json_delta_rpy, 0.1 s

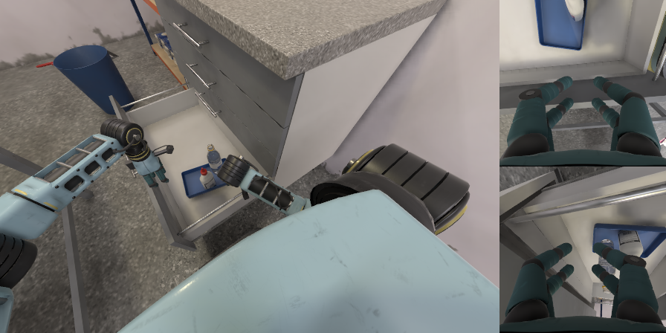R 390 -186 413, 36 -26 -90, 25 95 -17, 28, tips 19 -22 131, 19 22 131, -19 22 131, -19 -22 131. L 528 69 451, -2 6 -100, -100 9 3, 28, tips 19 22 131, 19 -22 131, -19 -22 131, -19 22 131. Camera 108 -40 991, 42 -30 -85, -57 -82 0

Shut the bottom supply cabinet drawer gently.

{"right": {"position": {"x": -22.7, "y": 3.2, "z": -5.3}, "rotation": {"roll": -0.7, "pitch": -0.5, "yaw": 0.0}}, "left": {"position": {"x": -4.4, "y": 23.4, "z": -0.4}, "rotation": {"roll": -1.5, "pitch": 1.1, "yaw": 0.1}}}
